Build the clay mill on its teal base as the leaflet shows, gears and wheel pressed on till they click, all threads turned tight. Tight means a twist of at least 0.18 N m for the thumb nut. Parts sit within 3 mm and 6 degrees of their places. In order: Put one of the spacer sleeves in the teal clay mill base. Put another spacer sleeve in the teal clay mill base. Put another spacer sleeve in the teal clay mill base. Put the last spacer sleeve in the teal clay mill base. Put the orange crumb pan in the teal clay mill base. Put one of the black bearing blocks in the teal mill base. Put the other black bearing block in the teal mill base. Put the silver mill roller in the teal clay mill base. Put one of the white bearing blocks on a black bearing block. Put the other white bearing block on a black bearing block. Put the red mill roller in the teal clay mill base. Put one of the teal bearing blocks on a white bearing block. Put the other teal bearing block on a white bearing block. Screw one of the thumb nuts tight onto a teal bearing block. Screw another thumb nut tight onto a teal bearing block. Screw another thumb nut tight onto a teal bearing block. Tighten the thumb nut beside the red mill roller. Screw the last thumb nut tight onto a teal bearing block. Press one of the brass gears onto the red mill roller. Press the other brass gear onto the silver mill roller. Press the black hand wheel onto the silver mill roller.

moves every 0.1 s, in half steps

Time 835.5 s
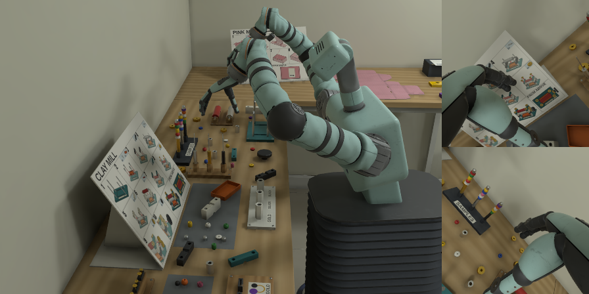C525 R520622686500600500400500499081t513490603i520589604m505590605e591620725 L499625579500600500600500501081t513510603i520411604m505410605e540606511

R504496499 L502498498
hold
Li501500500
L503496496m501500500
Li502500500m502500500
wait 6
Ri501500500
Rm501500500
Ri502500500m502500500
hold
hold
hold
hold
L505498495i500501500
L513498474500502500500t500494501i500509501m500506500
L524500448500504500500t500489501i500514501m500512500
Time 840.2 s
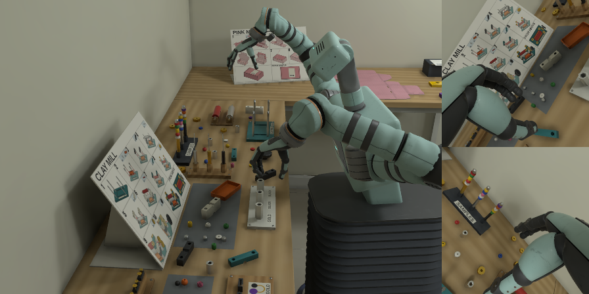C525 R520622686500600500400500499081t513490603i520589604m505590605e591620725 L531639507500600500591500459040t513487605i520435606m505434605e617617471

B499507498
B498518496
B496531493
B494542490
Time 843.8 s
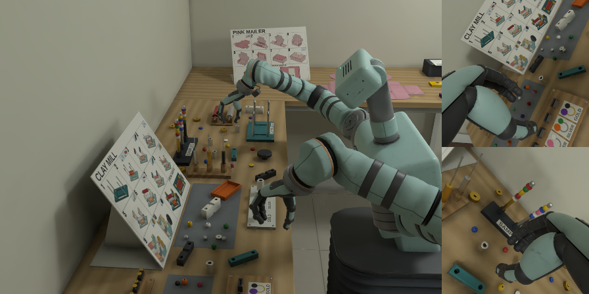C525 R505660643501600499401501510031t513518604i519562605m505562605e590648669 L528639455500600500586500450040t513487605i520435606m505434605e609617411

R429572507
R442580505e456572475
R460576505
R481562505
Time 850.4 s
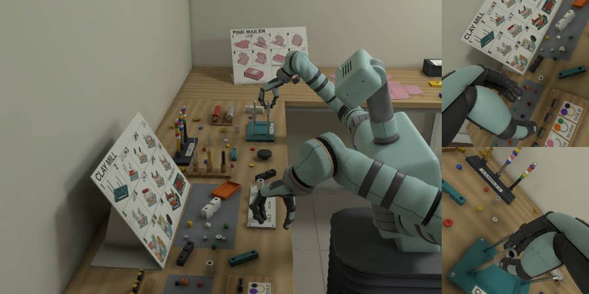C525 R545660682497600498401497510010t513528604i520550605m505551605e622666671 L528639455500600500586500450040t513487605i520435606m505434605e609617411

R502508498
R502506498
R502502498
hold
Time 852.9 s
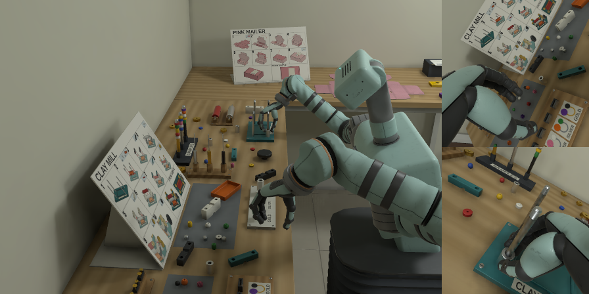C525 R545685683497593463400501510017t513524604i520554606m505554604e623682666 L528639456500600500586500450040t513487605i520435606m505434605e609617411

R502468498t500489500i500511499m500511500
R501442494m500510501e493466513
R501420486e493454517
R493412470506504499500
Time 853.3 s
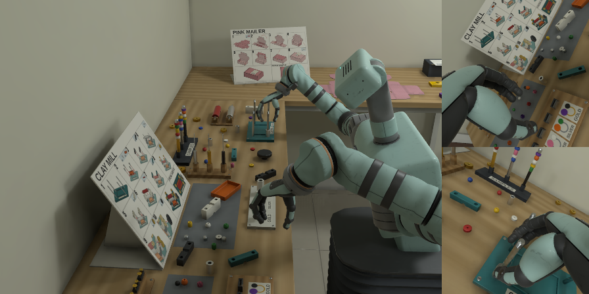C525 R545672681497593464401501510037t513515604i520564605m505564605e622675668 L528639456500600500586500450040t513487605i520435606m505434605e609617411

R480418456511508498500
R455444445513510498500
R431476444514510499500
R416500458515510497500
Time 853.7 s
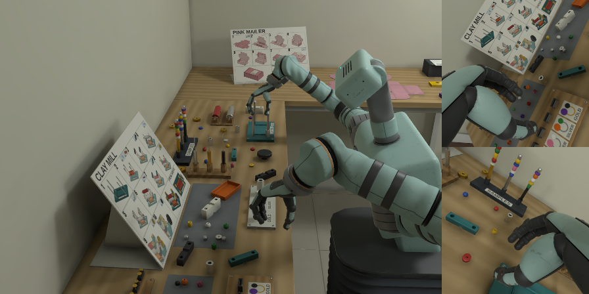C525 R533663670497597474402502518038t513514604i520565605m505565605e618663672 L528639455500600500586500450040t513487605i520435606m505434605e609617411

R410516471515510497500e444468504
R408526483514512499500e435472500
R406530491516512499500e434478496
R408532501516510499500e422486492
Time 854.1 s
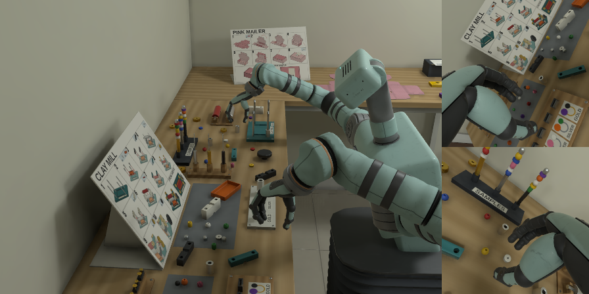C525 R512669667499599486403503526038t513514604i520565605m505565605e605655672 L528639455500600500586500450040t513487605i520435606m505434605e609617411

R409534509516510501500e415508484
R408538515516512501500e409530475
R414534516516512499500
R432536516514508499500
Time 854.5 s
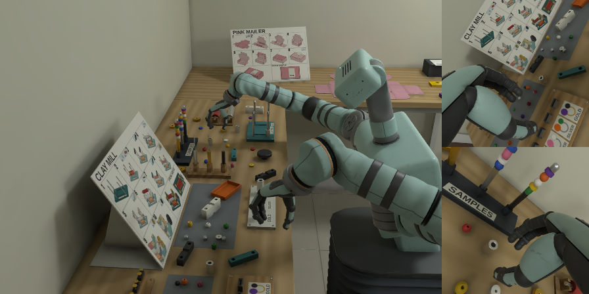C525 R493677671500600497406501534038t513514604i520565605m505565605e586658667 L527639455500600500586500450040t513487605i520435606m505434605e609617411

R455532512510506500500
R478518506
R494504501504500501500
hold
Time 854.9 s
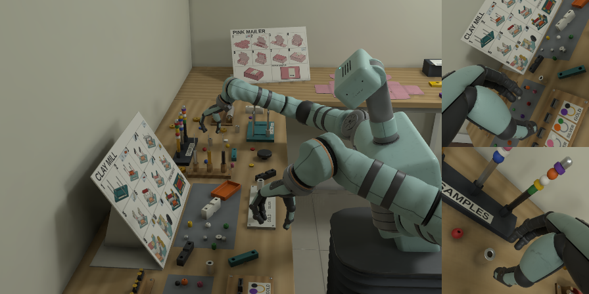C525 R488681673501600501407500536038t513514604i520565605m505565605e580661664 L528639455500600500586500450040t513487605i520435606m505434605e610617411

hold
R496518487498500502500t500503501i500498501m500497500
R492538476t500505501i500496501m500495500
R495536481t500505500i500495500
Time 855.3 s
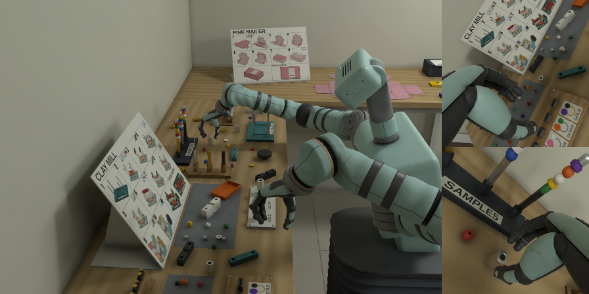C525 R487686670500600500407500536032t513517605i520562606m505561605e580663664 L528639455500600500586500450040t513487605i520435606m505434605e609617411

R501524492i499498499
R504510499t500510498i499495499m500495499
R502502500t499501500i500499500m500499500
hold
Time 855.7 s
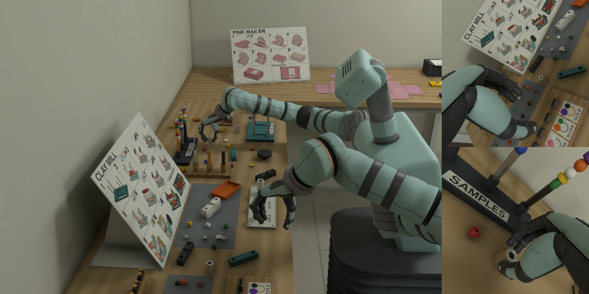C525 R487689669500600500407500536023t513523604i520559605m505558605e581665664 L528639455500600500586500450040t513487605i520435606m505434605e610617411

hold
Rt500502500i500498500m500497500
Rt500505500i500496500m500495500
Ri500496500m500495500
Rt500505500i500496500m500495500
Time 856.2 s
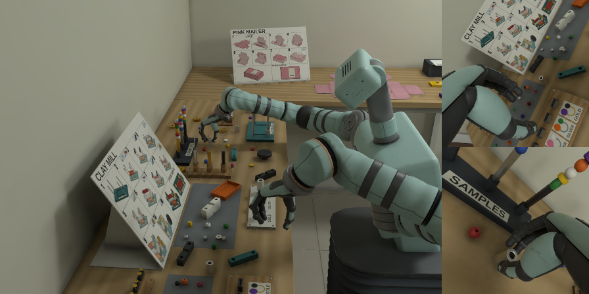C525 R487689669500600500407500536018t513524605i520556605m505554605e580665664 L528639455500600500586500450040t513487605i520435606m505434605e609617411

Rt500504500i500496500m500496500
Ri500496500
Rt500503499i499500500m500498499
Rt501509497i499498499m500496498
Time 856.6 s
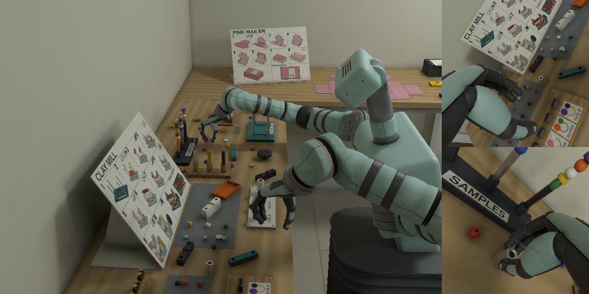C525 R487689669500600500407500536013t513526605i520553605m505552606e580665664 L528639455500600500586500450040t513487605i520435606m505434605e609617411

Rt501514495i499496498m500493497
Rt501512496i499495498
Ri499494498m500493497
hold
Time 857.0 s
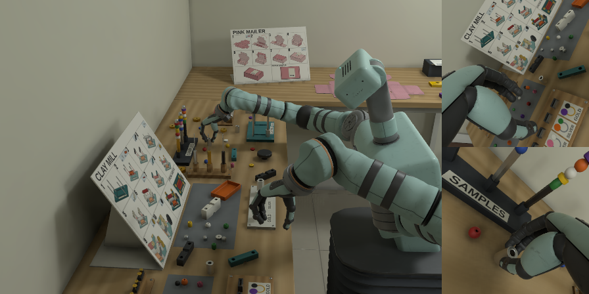C525 R487689669500600500407500536011t513529604i519553605m505552605e580665664 L528639455500600500586500450040t513487605i520435606m505434605e609617411

hold
R502482498t500511496
R508468501
R529458520500504500500
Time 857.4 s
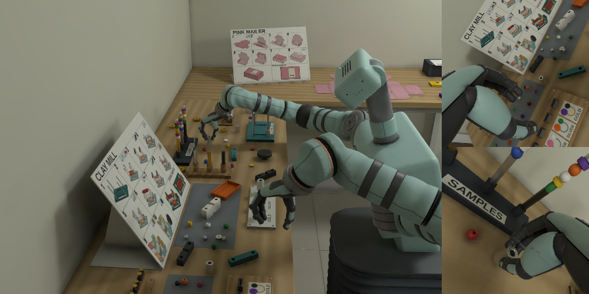C525 R488686670500600500407500536011t513529604i519553605m506551605e581664664 L527639455500600500586500450040t513487605i520435606m505434605e609617411

R552452538500506500500
R568452547500508500500
R574456552500510500500t500513496m499492497
R575458555500510500500t500515495i499493498m499491496
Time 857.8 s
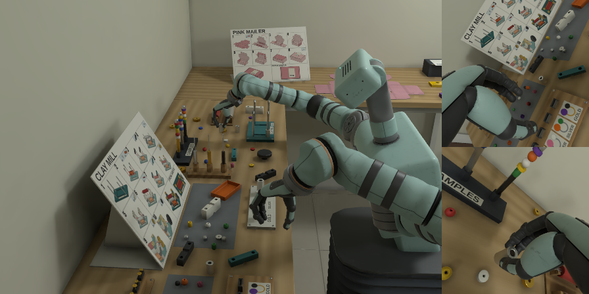C525 R501677679500600500409500541011t513529604i519553605m505551605e593656670 L528639455500600500586500450040t513487605i520435606m505434605e610617411

R575460555500510500500t500517494i499492498m499490496e564466516
R576460553500508500500e559474511
R576462553498508498500e556484506
R578462553500510498500t501516494e546496505
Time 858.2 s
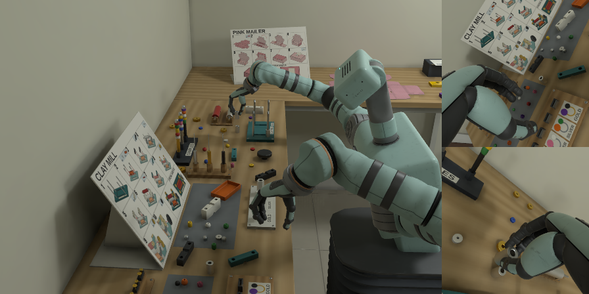C525 R517668691499600499412500547010t513529604i520552605m504551605e607650672 L527639455500600500586500450040t513487605i520435606m505434605e609617411

R577464555500510498500
R577466555500510498500
R579466556500510498500
R579468556500510500500
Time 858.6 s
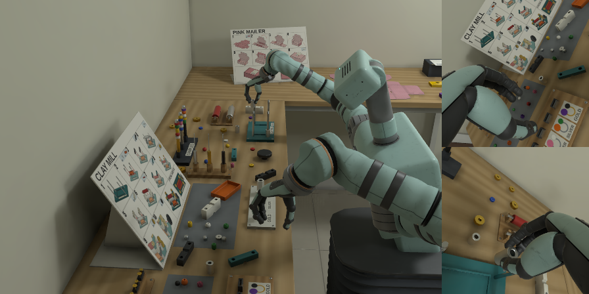C525 R533661703499600500415500553010t513529604i520552605m504550605e615653673 L528639455500600500586500450040t513487605i520435606m505434605e609617411

R577472555500510498500
R564480547500508498500
R549488534500506498500i498490496m501495497
R527494517
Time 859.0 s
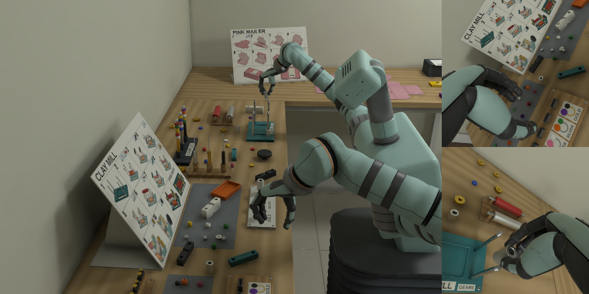C525 R547657713499600499418500558008t512530604i520553605m504548604e619655672 L528639456500600500586500450040t513487605i520435606m505434605e609617411

hold
Rt501513496i499490497m500497499
hold
hold
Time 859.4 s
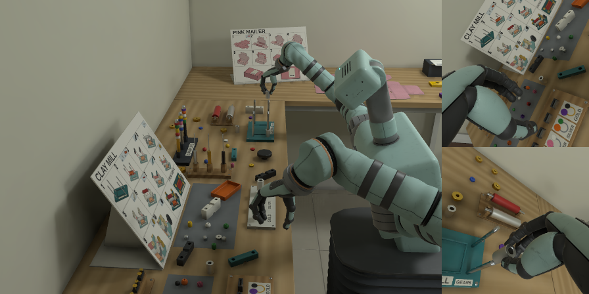C525 R548657714500600500419500558008t511530604i521554605m505548604e620655672 L527639456500600500586500450040t513487605i520435606m505434605e609617411

Ri498489497
hold
Rt503510497i497490497
Ri497491497m500497499
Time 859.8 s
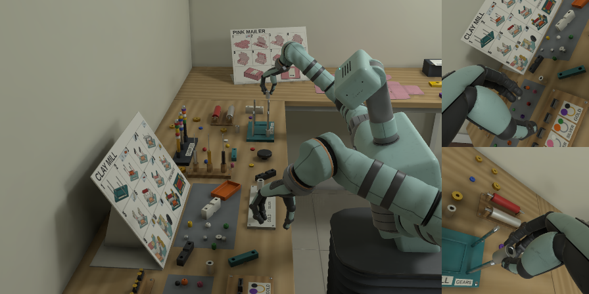C525 R548657714500600500419500558008t511530604i521553605m505548604e620655672 L528639456500600500586500450040t513487605i520435606m505434605e609617411

Rt503509497m500498499
Rt502509497
Ri499492498m500499500
R506496499502500502500
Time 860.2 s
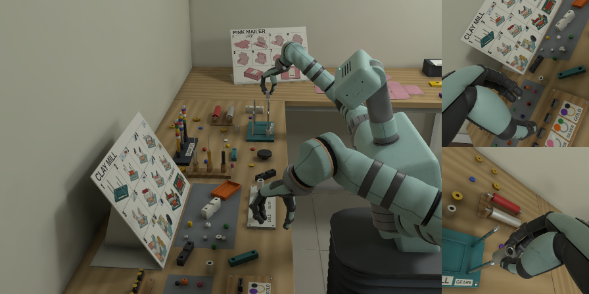C525 R548657714500600500419500558008t512529604i520553605m505547604e620655672 L528639456500600500586500450040t513487605i520435606m505434605e609617411

R510496502503500507500i499491497
R510498502504500509500i498491497
R506504499t502507498i498492498m500499500
R504508499
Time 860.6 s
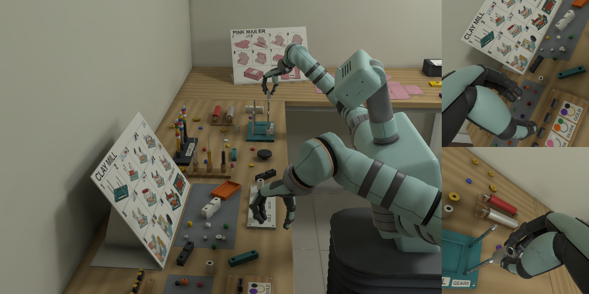C525 R549658715495600502419495558009t512529604i521553606m505548605e621659672 L528639456500600500586500450040t513487605i520435606m505434605e609617411

R502508498m500500499
R500508498t502506499i499494498m500501500
R502506498t502505499i499495498
R502506498i498493498
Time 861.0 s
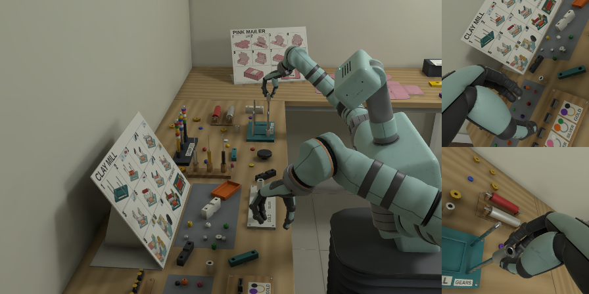C525 R549660715496600502419495558010t512529604i521554606m505548605e622660672 L528639456500600500586500450040t513487605i520435606m505434605e609617411

R502508498i499495498
R502508498i499494498
R502504498
Ri498493498
